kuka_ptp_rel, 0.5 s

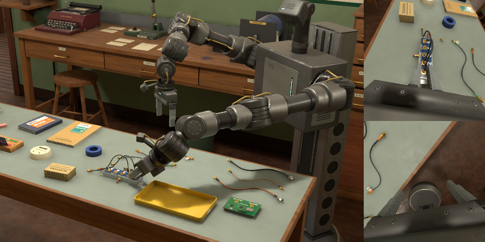R joints 115 11 -111 82 -78 27 159, 576 -123 82, 0 0 -100, 0 -100 0, 110. L joints 92 8 -112 17 -38 51 69, 819 163 38, 37 -63 -68, -86 -50 0, 15. Torso joints 552. Camera 1331 1506 849, -42 -82 -40, -90 45 2

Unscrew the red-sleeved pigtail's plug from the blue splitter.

R: PTP_REL {A1 -0.37, A2 0.12, A3 -0.18, A4 -0.16, A5 0.22, A6 -0.20, A7 -0.16}
L: PTP_REL {A1 -2.46, A2 12.27, A3 24.64, A4 29.81, A5 -8.43, A6 -40.77, A7 6.98}
L: GRIP(0.4)
SET_torso({t1 2.5})
